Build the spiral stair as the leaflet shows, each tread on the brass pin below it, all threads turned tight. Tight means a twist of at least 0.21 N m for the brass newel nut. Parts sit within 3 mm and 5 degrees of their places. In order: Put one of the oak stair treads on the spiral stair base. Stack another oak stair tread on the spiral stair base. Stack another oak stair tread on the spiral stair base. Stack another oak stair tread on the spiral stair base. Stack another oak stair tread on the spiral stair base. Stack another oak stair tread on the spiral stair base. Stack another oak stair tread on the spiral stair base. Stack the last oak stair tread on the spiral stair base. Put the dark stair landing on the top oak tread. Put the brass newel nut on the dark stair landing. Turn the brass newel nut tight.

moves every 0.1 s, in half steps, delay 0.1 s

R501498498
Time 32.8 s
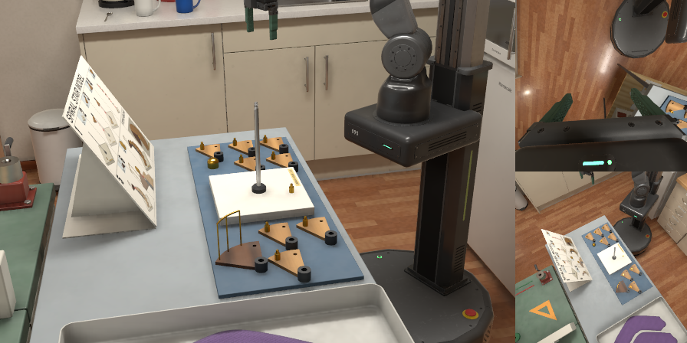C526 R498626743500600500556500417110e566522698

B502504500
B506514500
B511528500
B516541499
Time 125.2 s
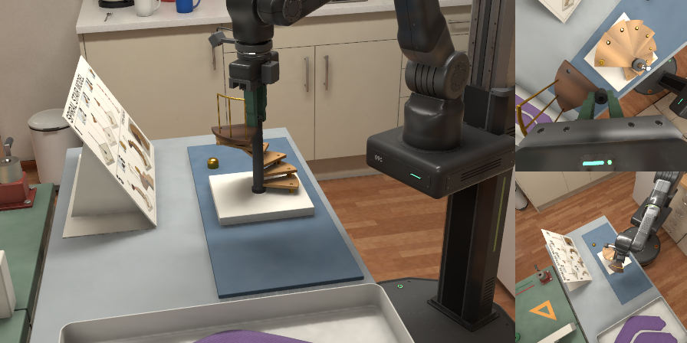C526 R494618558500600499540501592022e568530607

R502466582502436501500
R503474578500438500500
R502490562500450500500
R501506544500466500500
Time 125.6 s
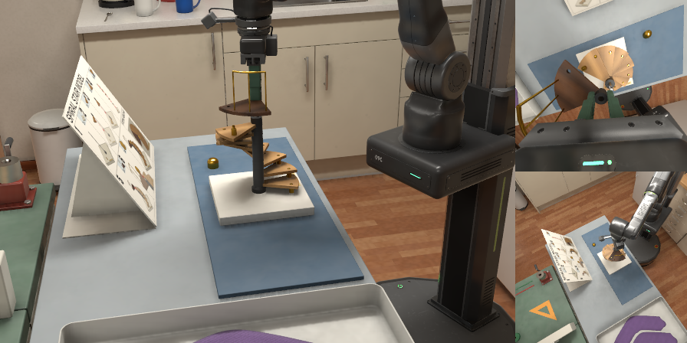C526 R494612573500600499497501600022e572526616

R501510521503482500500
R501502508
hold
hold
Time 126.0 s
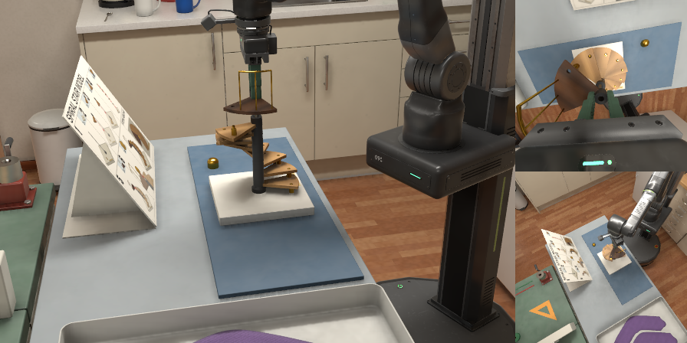C526 R494614576500600500489500599022e572525617

hold
hold
R503500500
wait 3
R503510502497500500500
R502520501
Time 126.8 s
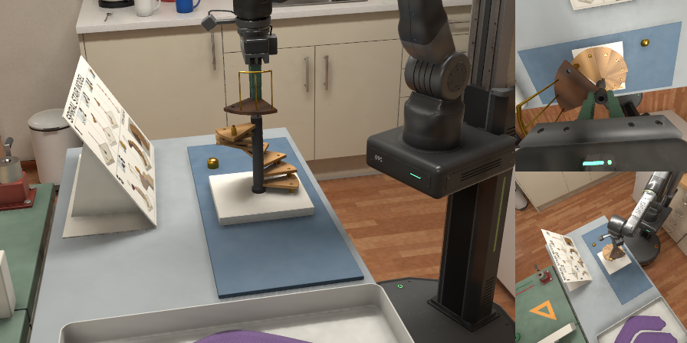C526 R494614576500600500489500599022e572525616

R502522501
R502518501
R502520501
R502524501
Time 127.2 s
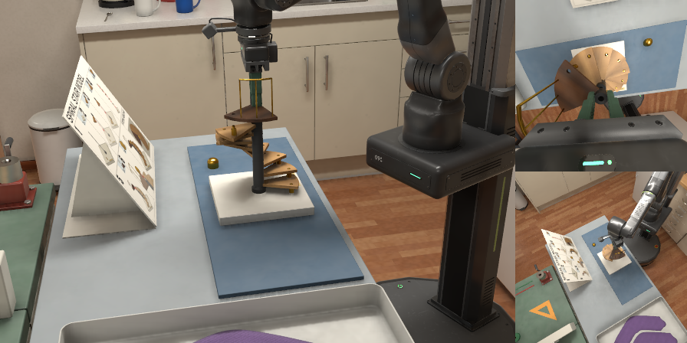C526 R494619576500600499489501599022e571526616

R502524501
R502518501
R503512502500496500500
R502510501500492500500
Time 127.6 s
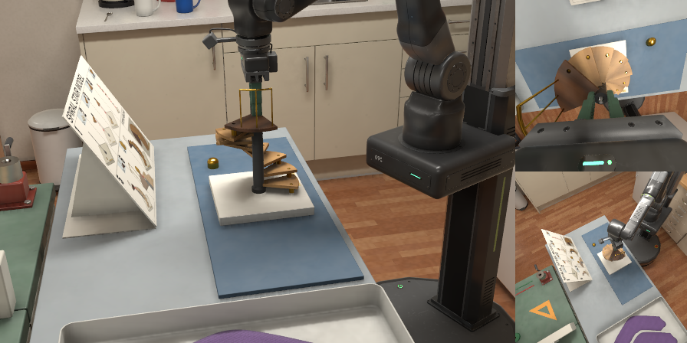C526 R494624576500600499489501599022e570527615

R502514501500490500500
R502516501502490501500
R502516501502498501500
R502516501500510500500
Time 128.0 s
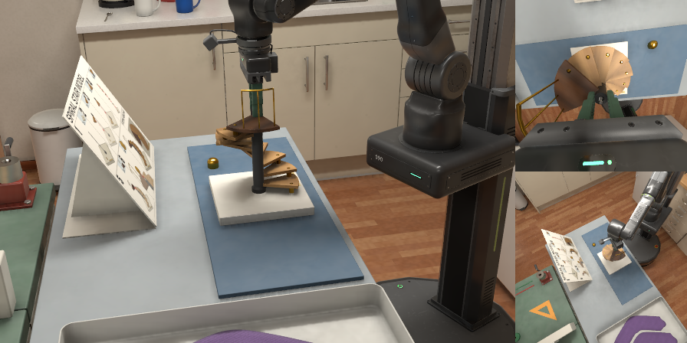C526 R494624576499600499483501598022e570527615

R502516501501518498500
R502516501501518498500
R502516501501504498500
R502516501500490500500
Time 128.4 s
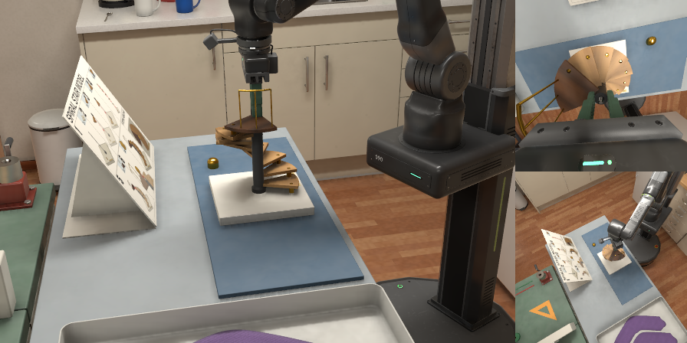C526 R494624576500600499492501600022e569527615

R502516501502484501500
R502516501503484500500
R502516501501496498500
R502516501501510498500
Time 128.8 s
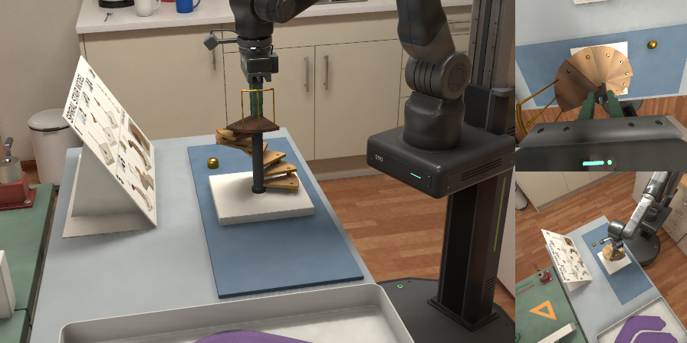C526 R494624576499600499483501599022e570527615

R502516501501518498500
R502516501501516498500
R502516501501504498500
R502516501501490498500
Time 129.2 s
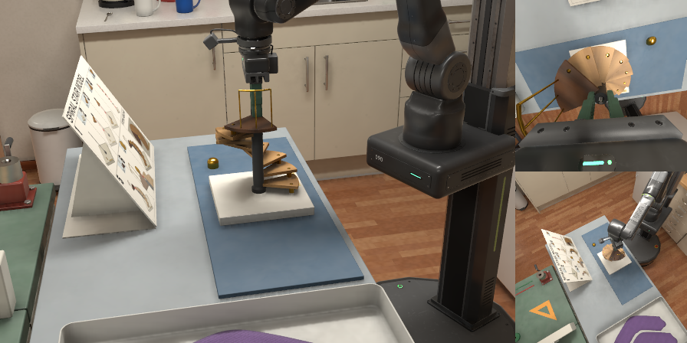C526 R494624576499600499492501600022e570527615

R502516501503484500500
R502516501503484500500
R502516501501496498500
R502516501501510498500
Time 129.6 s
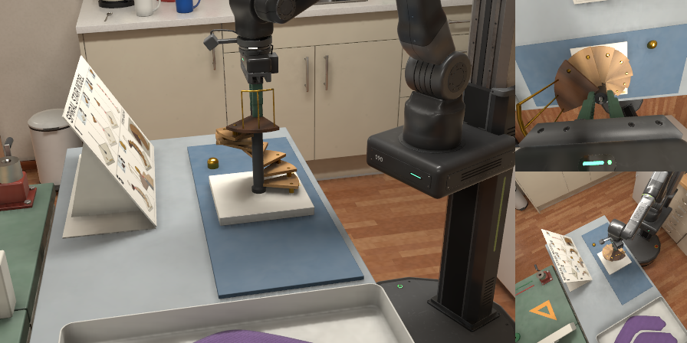C526 R494624576499600499483501599022e570527615

R502516501501516498500
R502516501501516498500
R502516501501504498500
R502516501501492498500
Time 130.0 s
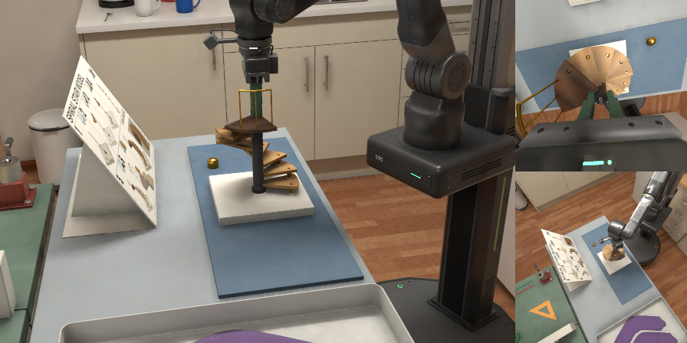C526 R494624576499600499492501600022e570527615

R502516501501484498500
R502516501501482498500
R502514501501494498500
R502512501501506498500
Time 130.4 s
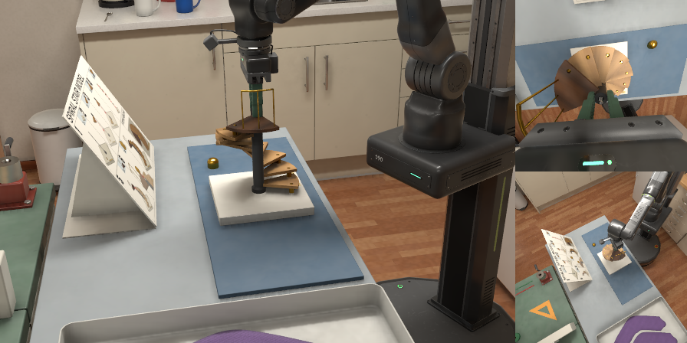C526 R494624576499600499483501598022e570527615

R502508501501510498500
R502504501500508500500
R503504502500506500500
hold
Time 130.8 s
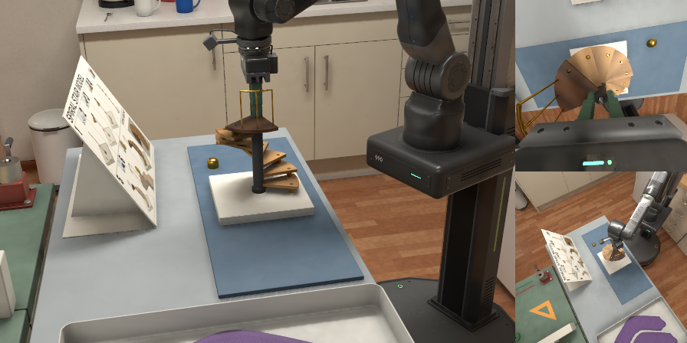C526 R494624576499600499488501599022e570527615

hold
R502498501500500500500
hold
hold
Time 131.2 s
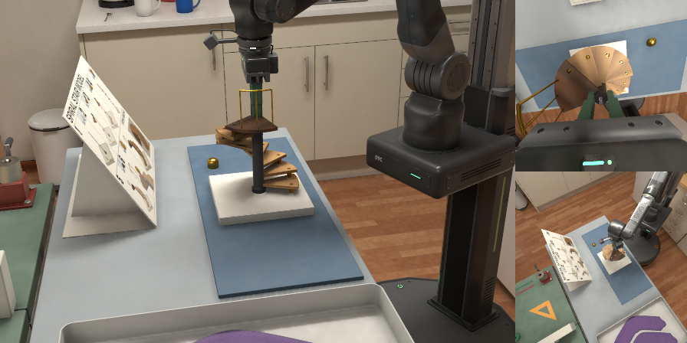C526 R494624576499600499489501599022e570527615

hold
R502500501500500500526
hold
hold
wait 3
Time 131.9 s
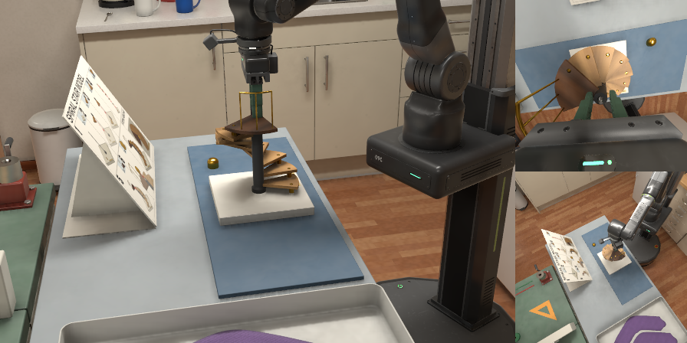C526 R494624576500600499489501599048e570527615

hold
hold
R502476501
R496454505
R472454516500502500500
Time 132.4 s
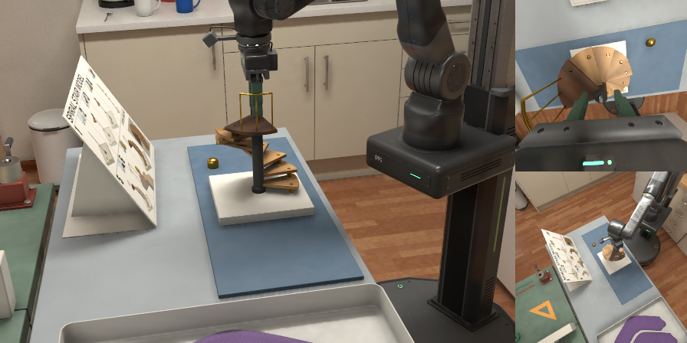C526 R494619576499600499489501599048e571526616

R444470527501506498500
R427500542501506498500
R426526554500506500500
R434546563500506500500
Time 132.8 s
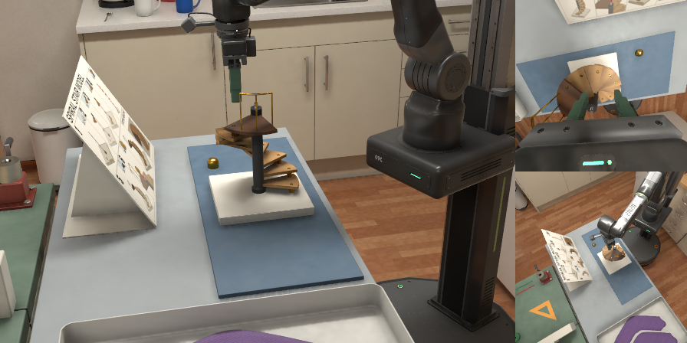C526 R480618584500600500493500600048e562530616

R446556567500506500500
R457564568500508503500
R466570567500508503500
R477574566500506500500
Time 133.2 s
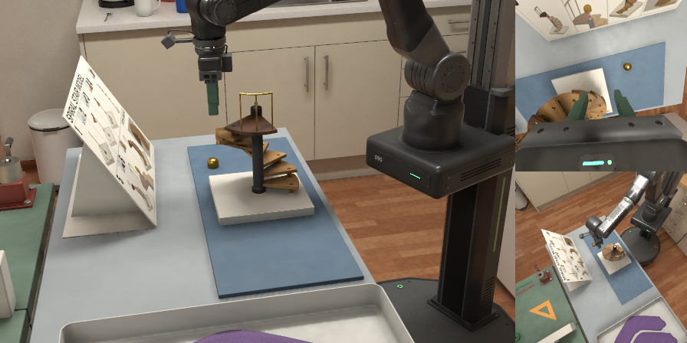C526 R469632598500600500499500600048e551534618

R483578565500506500500
R488580564502506501500
R493580561500506503500
R500580553499506502500
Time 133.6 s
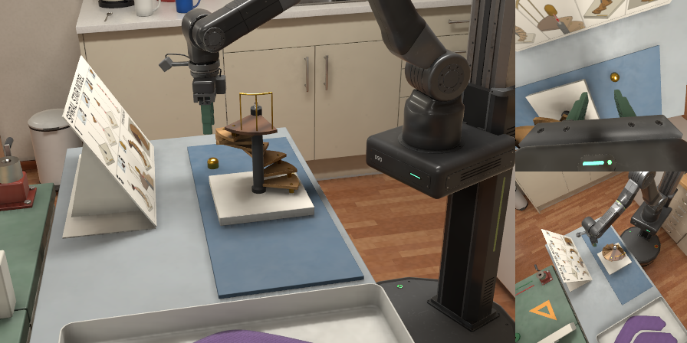C526 R466650612500600499503501600048e543539621

R503574542500506500500
R504562528
R503546515502504501500
R504522505
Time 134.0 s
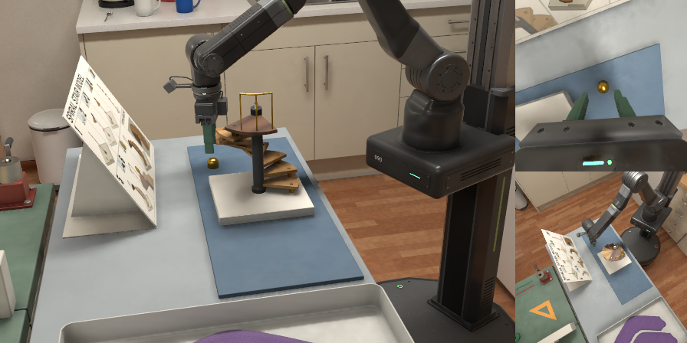C526 R466663619500600499507500600048e536544622

R504506501
hold
hold
hold
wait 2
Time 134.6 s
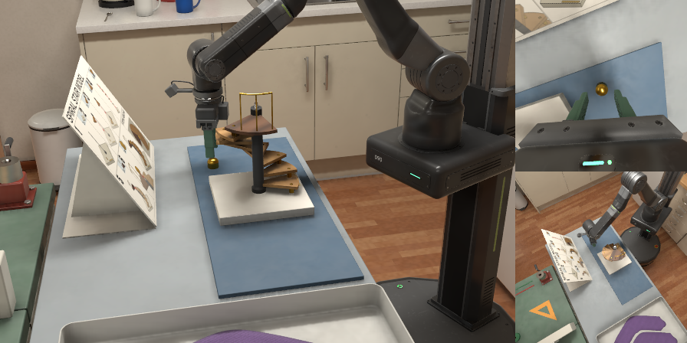C526 R466664619500600500507500600048e536544622

R501498498
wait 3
R504522501
R504544501
R503548500
R502536501
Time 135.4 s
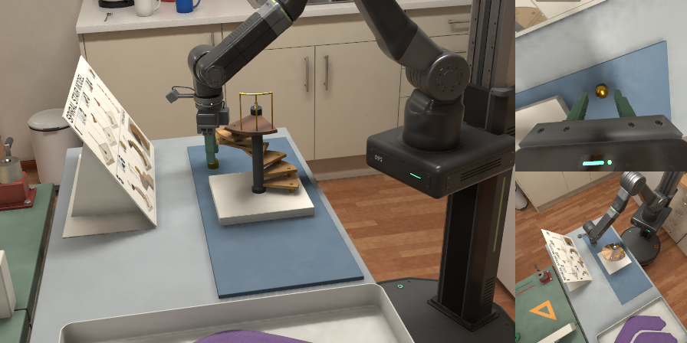C526 R466671619500600500507500600048e532548621

R502518501
hold
R503498500
hold
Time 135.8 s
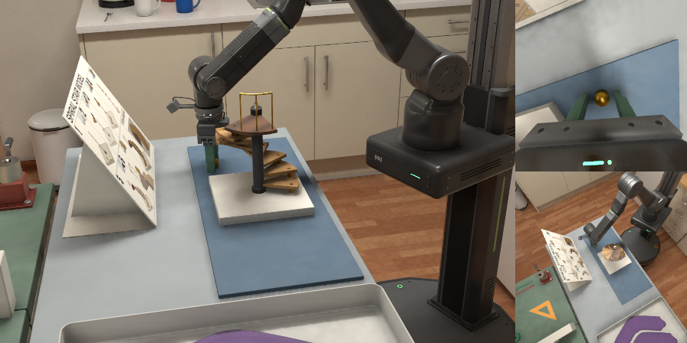C526 R466674619500600500507500600048e531549621

R503500500500500500460
R503500500500500500460
R501498498500500500460
hold
R503498500500500500460
hold
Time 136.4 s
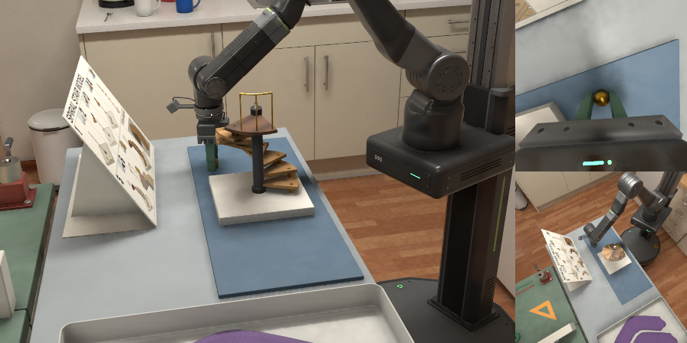C526 R466674619500600500507500600027e531549621

hold
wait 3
R502472501
R504444498500498500500
R510420487500492500500
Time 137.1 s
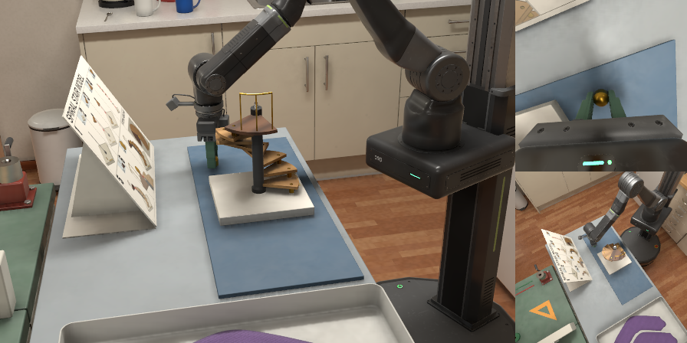C526 R466669619500600500506500600027e534546621

R518410473500484500500
R525404464500482500500
R530406458500480500500
R532408452500480500500
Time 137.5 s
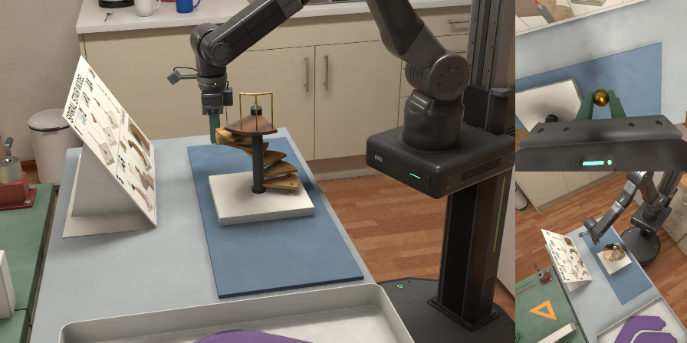C526 R471649612500600500494500600027e546537621

R534410450500480500500
R536410447500480500500
R537414445500480500500
R540418442500482500500
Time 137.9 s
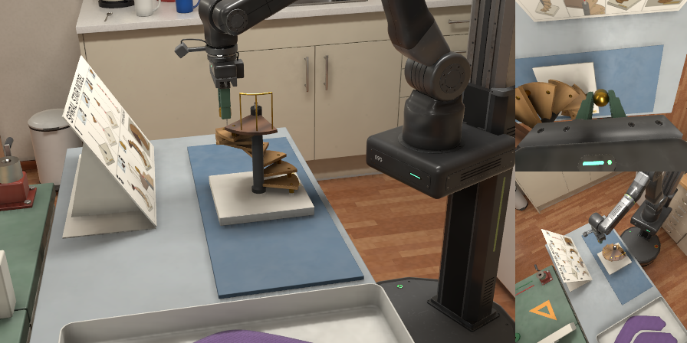C526 R478630600499600500479500598027e559530620

R541422438498482499500
R544426433498480499500
R547434430500480500500
R547452430500482500500
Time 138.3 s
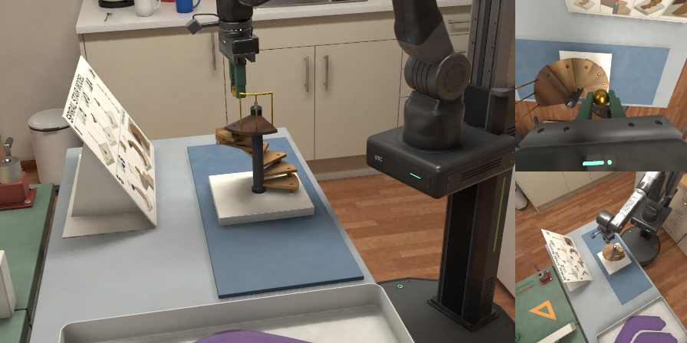C526 R487615586499600500465500594027e569526619

R546474434498484499500
R533504455498488499500
R518526476500492500500
R506524492
